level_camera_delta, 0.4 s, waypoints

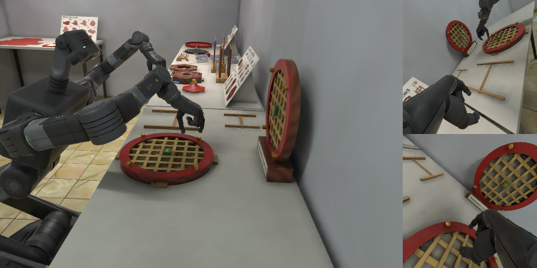R -19 448 1000, 7 100 1, 100 -7 2, 30, tips 15 16 125, 15 78 125, 6 44 74, -10 41 64, -21 38 58. L -211 393 1496, 13 99 -11, -73 17 66, 27, tips 15 -18 124, 15 -76 125, 6 -44 74, -10 -40 66, -22 -39 60. Base. Camera 547, 1 42 91, 100 -4 0

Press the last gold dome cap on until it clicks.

R447477398500486499503t500498500i500502500m500500500r500500500l500501501 L500501500500500500499t500500500i500500500m500500500r500500500l501500499 B500500500
